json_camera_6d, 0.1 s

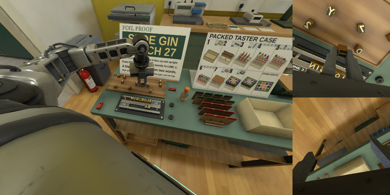R 418 155 129, 0 62 79, -85 -41 32, 110. L -21 -74 540, 0 62 79, 100 -6 4, 18. Base. Head 32 52. Camera 453, 0 -62 -79
{"right": {"position": [0.418, 0.155, 0.129], "rotation": [-0.522, 0.672, -0.526, -0.853, -0.411, 0.322], "gripper": 0.110}, "left": {"position": [-0.021, -0.074, 0.540], "rotation": [-0.070, -0.786, 0.614, 0.998, -0.055, 0.042], "gripper": 0.018}, "base": [0.000, 0.000, 0.000], "head": [0.550, 0.907]}

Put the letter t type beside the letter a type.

{"right": {"position": [0.418, 0.155, 0.129], "rotation": [-0.522, 0.672, -0.526, -0.853, -0.411, 0.322], "gripper": 0.110}, "left": {"position": [-0.021, -0.050, 0.520], "rotation": [0.391, -0.726, 0.566, 0.920, 0.307, -0.242], "gripper": 0.015}, "base": [0.000, 0.000, 0.000], "head": [0.549, 0.907]}
